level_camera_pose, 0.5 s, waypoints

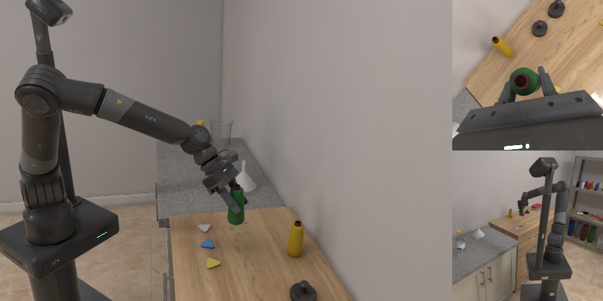R 52 537 890, 58 77 -27, -43 0 -90, 43. Camera 1579, 1 39 92, 100 -3 0
R513634472558577473457500410043

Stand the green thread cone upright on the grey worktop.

R516634522562577488481500402039
